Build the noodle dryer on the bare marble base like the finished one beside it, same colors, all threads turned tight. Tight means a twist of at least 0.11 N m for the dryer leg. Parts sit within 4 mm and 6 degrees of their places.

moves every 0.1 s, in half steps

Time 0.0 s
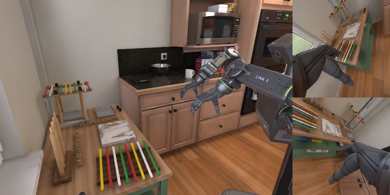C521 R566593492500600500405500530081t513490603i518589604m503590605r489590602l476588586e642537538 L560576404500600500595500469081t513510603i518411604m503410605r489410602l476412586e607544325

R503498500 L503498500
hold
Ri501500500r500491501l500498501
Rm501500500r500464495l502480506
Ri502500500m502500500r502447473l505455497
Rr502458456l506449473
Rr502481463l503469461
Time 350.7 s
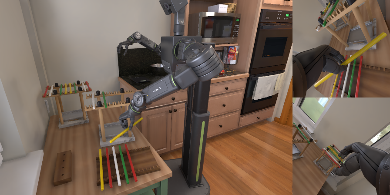C521 R448532598470592476428461443039t512513605i520564606m505565606r492534556l482533550e539536643 L475609430500600499588499453007t512470605i520451606m506450605r492466549l482466544e549523387

L467410533499578496500r500499498l500499499e469480503
L467404536498584494500e451480504
L468402540496588495500
L468400543496590495500
L466406547495590497500
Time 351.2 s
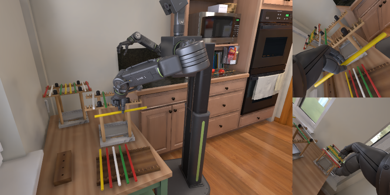C521 R448532598470592476428461443039t512513605i520564606m505565606r492534556l482533550e538537643 L468588437502600495545495411007t512470605i520451606m506450605r492465547l482465543e538518389

L465410551493590498500
L461418559492590499500
L459426569492588499500e382456556
L458440580492588499500e378456569
L458452590493588501500e377460583
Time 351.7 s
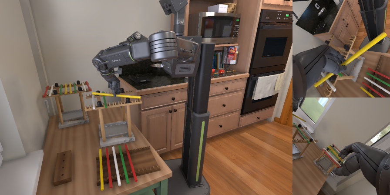C521 R448532598470592476428461443039t512513605i520564606m505565606r492534556l482533550e539537643 L458570453497599489472489405007t512470605i520451606m506450605r492465547l482465543e515510398

L459466600493588504500e381458598
L457476607494588505500e385448618
L452488614494588505500e392452636
L451502618495586507500e399462653
L454532613495582507500e414490652
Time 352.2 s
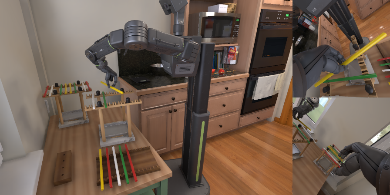C521 R448532598470592476428461443039t512513605i520564606m505565606r492534556l482533550e539537643 L447567477487599490419483443007t512470605i520451606m506450605r492465547l482465543e490501424

L461560599496572508500e432508642
L475574566498552507500e452530601
L487566534500530506500e473534557
L498544510e487526524
hold
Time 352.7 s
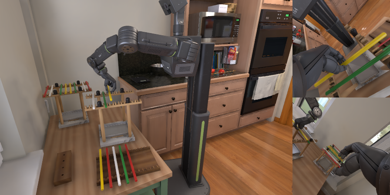C521 R448532598470592476428461443039t512513605i520564606m505565606r492534556l482533550e539537643 L442580489481598494407480470007t512470605i520451606m506450605r492465547l482465543e480505444

hold
hold
hold
L502510499500498500500
L499522498499496498500
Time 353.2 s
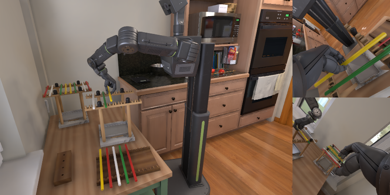C521 R448532598470592476428461443039t512513605i520564606m505565606r492534556l482533550e539537643 L442581489481598493407480470007t512470605i520451606m506450605r492465547l482465543e480505444

L499532498
L499534498
L502534499498498501500
L503530497
hold
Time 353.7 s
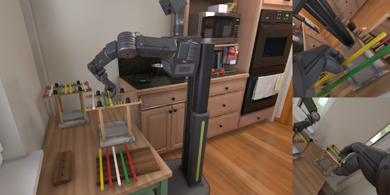C521 R448532598470592476428461443039t512513605i520564606m505565606r492534556l482533550e539537643 L441589489482598492407480468007t512470605i520451606m506450605r492465547l482465543e479510446

L503508497
hold
hold
Lt502488496i499506498m499505498r500499500
L502498499t501496499i500502499m500502499
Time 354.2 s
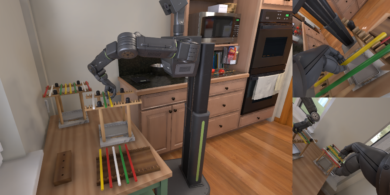C521 R448532598470592476428461443039t512513605i520564606m505565606r492534556l482533550e539537643 L441589489481598492407480468007t512470605i520451606m505450605r492465547l482465543e479511446

Lt500501500i500499500m500499500r500501500
L502496499t500501500i500499500m500499500r500501500
L503480497502498499500t500502500i500498500m500498500e500488503
L503462495502492499500t500502500i500498500m500498500e506472495
L508446475502472496500t500506500i500494500m500494500r500500501l500501501
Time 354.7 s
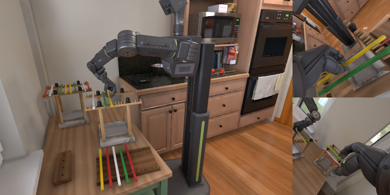C521 R448532598470592476428461443039t512513605i520564606m505565606r492534556l482533550e539537643 L441585488482598492408481465014t512474605i520448606m506447605r492465547l482465543e479509445

L515444450503450495500m500495500l500500502
L522458418505432493500t500503500i500497500m500498500r500501505l500501503
L527478396506422492500r500501504l501503504
L529494386508416494500l501502504
L529500389508414494500r500500502e578518376
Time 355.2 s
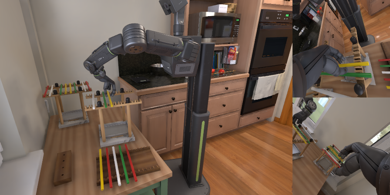C521 R448532598470592476428461443039t512513605i520564606m505565606r492534556l482533550e539536643 L446579469492599489439486422021t512478605i520444606m506444605r492466552l482467548e489504425

L530502396509414495500l500500502e589530380
L529506402509414495500r500500502e597538389
L533512406510414497500r500500502l500500501e603542399
L537520411512414498500
L542530417510416499500r500500501
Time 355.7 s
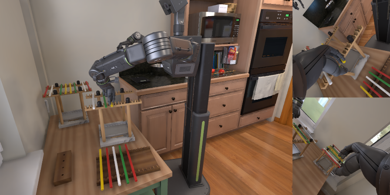C521 R448532598470592476428461443039t512513605i520564606m505565606r492534556l482533550e539537643 L453581449501600494499494400021t512478605i520444606m506444605r492466555l482467550e510511401

L546536424510416502500
L548544433510416502500e615532447
L550550439510414505500e617540456
L550556442510414505500e615540466
Re497498500 L552560443508414506500e611540477
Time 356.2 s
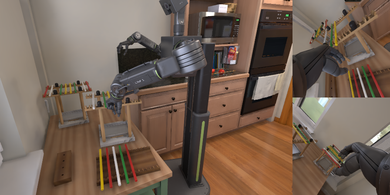C521 R448532598470592476428461443039t512513605i520564606m505565606r492534556l482533550e539537643 L463592434499600502560502420021t512478605i520444606m506444605r492466555l482467550e536518389

L550564447506414508500e599536487
L550568450504416507500e585532496
L543570458504422507500e561528501
L538568465504428507500e544524502
L534572469502432509500e524524503
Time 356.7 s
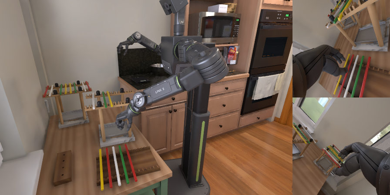C521 R448532598470592476428461443039t512513605i520564606m505565606r492534556l482533550e538537643 L472606425494600503593507463021t512478605i520444606m506444605r492466555l482467550e553525387

L531582469501430510500e504534505
L526592472499428511500e484546506
L520604478499426514500
L516608481498430513500
L509596489498448510500
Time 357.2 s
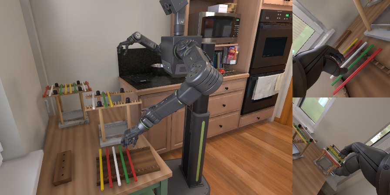C521 R448532598470592476428461443039t512513605i520564606m505565606r492534556l482533550e538536643 L477627419487599498598513515021t512478605i520444606m506444605r492466555l482467550e550536389

L506574495498468507500
L503544497
hold
hold
hold
hold
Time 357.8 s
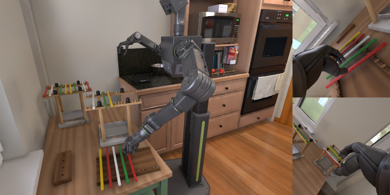C521 R448532598470592476428461443039t512513605i520564606m505565606r492534556l482533550e539537643 L478637419484599495594516529021t512478605i520444606m506444605r492466555l482467550e546543391

L499512498
L497526500
L497540500
L497546500
L499544498
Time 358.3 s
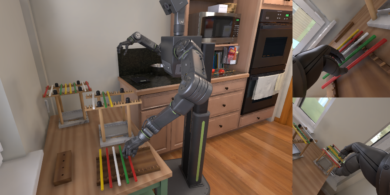C521 R448532598470592476428461443039t512513605i520564606m505565606r492534556l482533550e538536643 L477643418484599495594516529021t512478605i520444606m506444605r492466555l482467550e543547393

L500536500
L502522499
hold
hold
hold
L502500499t500495499i500504499m500503500
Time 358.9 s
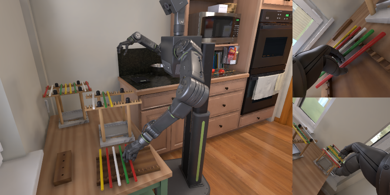C521 R448532598470592476428461443039t512513605i520564606m505565606r492534556l482533550e539537643 L477648418484599495594516529021t512478605i520444606m506444605r492466555l482467550e542551394

Lt500493499i500507499m500505500
Lt500494500m500505500
L503500500t500496500i499504500m500505500
Lt500501500i499504500m500505500
Lt500499499i499500500m500501499
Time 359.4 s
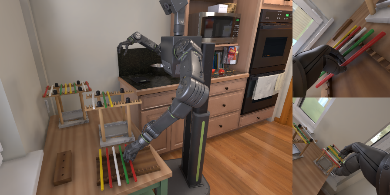C521 R448532598470592476428461443039t512513605i520564606m505565606r492534556l482533550e538537643 L477648418484599495594516529010t512473605i520450605m506450606r492466555l482467550e542551394

Lt501492497i500501499m499502498
L500498500t502485496i499503499m499503498r500500498l500500498
L500484500t502484495i499506498m499506498l501500498
L500462500m500507497r500500497e505472488
L500432500502500499500i499507497l501499498e514452480
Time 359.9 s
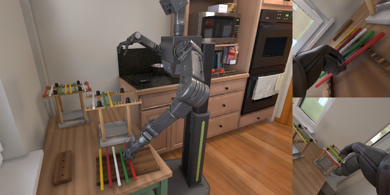C521 R448532598470592476428461443039t512513605i520564606m505565606r492534556l482533550e538537643 L476647418485599495594516529007t512470604i520450605m505450605r492466553l482467548e542549394

L501406502500500497500i499508497r500500498e523438475
L500378503t501487496r500500498l500500498
L498360504500500497500i499507498r500500498l500500498
L494348508502500496500
L489344512503500495500r500500498l500500498
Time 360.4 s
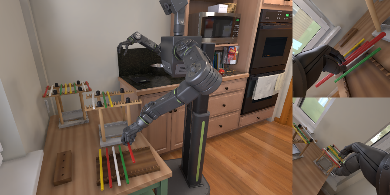C521 R448532598470592476428461443039t512513605i520564606m505565606r492534556l482533550e538537643 L476620419487599495595514529007t512470604i520450605m505450605r492467550l482467545e550534388

L483344517503500495500
L477346522503500495500
L469350531502500496500t501487495r500499499l500499499
L460356539502500496500
L443370553500500494500
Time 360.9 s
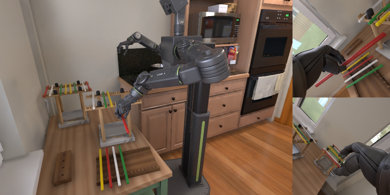C521 R448532598470592476428461443039t512513605i520564606m505565606r492534556l482533550e538537643 L470586424490599497595510530007t512470604i520450605m505450605r492466548l482466543e555525387

L428388566502500493500e397502506
L410420582502500493500r499499499l500499500e361506518
L397452595503500495500e339502536
L391480603503500495500e332484553
L388496606502500496500e337460567
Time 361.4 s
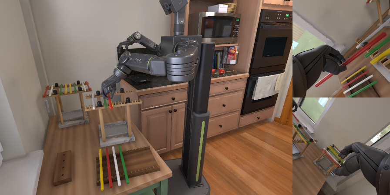C521 R448532598470592476428461443039t512513605i520564606m505565606r492534556l482533550e539536643 L450570442496600499595504530007t512470604i520450605m505450605r491465547l482465543e526525392

Re497502500 L388504606500500497500e345438584
L386506604500500497500e360430598
L388508603502498499500e375444609
L388514600502498499500e388468618
L394524595502498499500
